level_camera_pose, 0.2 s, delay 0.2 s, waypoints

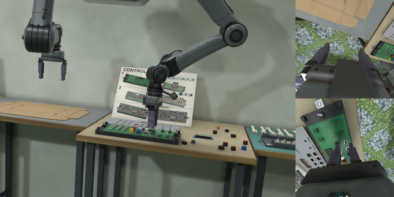R 46 331 1363, 0 100 0, -30 0 -95, 28. L -432 186 1533, 0 100 0, 100 0 -7, 94. Base. Camera 401, 1 16 99, 100 -8 0
R512583591500600500470500405028 L392546633500600500600500493094 B500500500

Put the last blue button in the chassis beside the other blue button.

R539580588500600500451500413028
